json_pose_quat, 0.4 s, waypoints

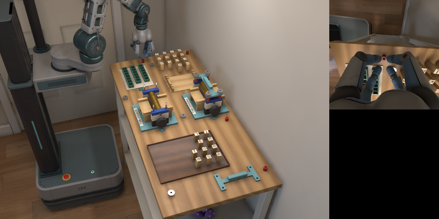R 455 39 55, 0 0 -100, 78 -62 0, 27, tips 0 -23 157, 23 0 157, 0 22 157, -23 0 158. Base. Camera 154 -1562 1141, 19 71 -68, 97 -25 0
{"arm": {"position": [0.455, 0.039, 0.055], "rotation": [0.002, -0.900, -0.435, -0.001], "gripper": 0.027, "thumb": [0.000, -0.023, 0.157], "index": [0.023, 0.000, 0.157], "middle": [0.000, 0.022, 0.157], "ring": [-0.023, 0.000, 0.158]}, "base": [0.000, 0.000, 0.000]}

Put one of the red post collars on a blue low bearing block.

{"arm": {"position": [0.455, 0.041, 0.022], "rotation": [0.001, -0.900, -0.435, 0.000], "gripper": 0.018, "thumb": [0.000, -0.019, 0.157], "index": [0.018, 0.000, 0.157], "middle": [0.000, 0.017, 0.157], "ring": [-0.016, 0.000, 0.158]}, "base": [0.000, 0.000, 0.001]}
